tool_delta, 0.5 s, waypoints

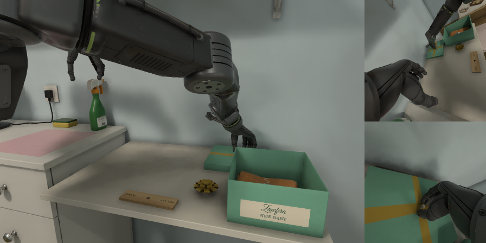R 201 290 755, 0 100 0, 86 0 51, 18, tips 13 24 105, 18 54 105, 4 55 105, -10 55 102, -23 56 92. L -283 14 676, 0 100 0, -92 0 -38, 59, tips 12 -3 105, 18 -75 106, 3 -75 105, -11 -76 103, -23 -77 91. Base. Camera 326, 0 22 97, 100 2 0

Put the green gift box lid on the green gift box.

R500500500500500500487t499508500i500495500m500495500r500495500l500494500 L500500500500500500501i500500500m500500500r500500500l500500500 B500500500
